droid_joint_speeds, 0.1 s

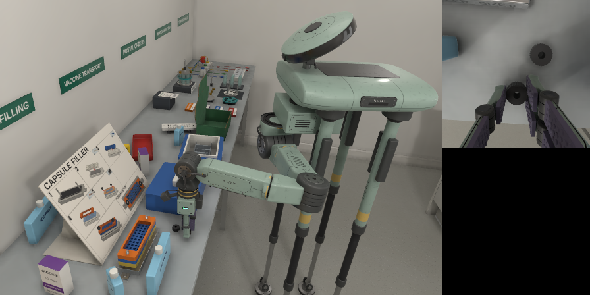R joints -98 95 82 117 82 95 -9, 562 271 38, 0 0 -100, -19 -98 0, 24. Torso joints 615. Base. Camera 585 1128 820, -12 -87 -48, -99 10 6

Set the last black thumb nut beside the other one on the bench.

[-0.01, -0.05, 0.09, 0.04, 0.09, -0.05, 0.08, 0.88, 0.000, 0.000, 0.000, 0.00]
